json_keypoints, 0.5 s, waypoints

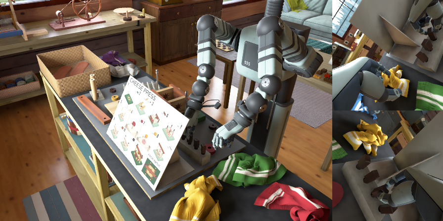R 570 71 919, 0 0 -100, 94 35 0, 3, tips 13 29 105, 13 53 105, 5 36 62, -8 34 56. L 563 245 978, 0 0 -100, -95 31 0, 24, tips 13 -14 104, 13 -64 105, 5 -37 62, -8 -34 56. Base. Camera 1167 745 1633, -48 -68 -55, -82 58 0
{"right": {"points": [570.8, 70.0, 1038.6, 559.6, 66.4, 918.6, 581.2, 74.6, 918.6], "thumb": [13.0, 28.8, 104.7], "index": [13.2, 52.7, 105.3], "middle": [5.3, 36.2, 62.4], "ring": [-8.3, 34.1, 55.6]}, "left": {"points": [562.9, 244.6, 1098.0, 542.7, 251.3, 978.0, 584.1, 237.8, 978.1], "thumb": [12.9, -14.3, 104.4], "index": [13.1, -64.2, 105.3], "middle": [5.0, -36.8, 61.9], "ring": [-8.4, -33.8, 55.6]}, "base": [0.0, 0.0, 0.000]}

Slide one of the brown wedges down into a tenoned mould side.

{"right": {"points": [571.4, 70.3, 1058.6, 561.7, 67.3, 938.7, 580.4, 74.4, 938.6], "thumb": [13.9, 44.2, 98.9], "index": [15.5, 37.6, 100.2], "middle": [5.4, 36.3, 58.6], "ring": [-8.3, 34.1, 52.6]}, "left": {"points": [563.0, 244.6, 1097.9, 543.0, 251.3, 977.9, 584.1, 237.9, 978.0], "thumb": [12.9, -14.6, 104.5], "index": [12.7, -64.0, 105.2], "middle": [4.9, -36.9, 62.3], "ring": [-8.1, -33.6, 56.2]}}
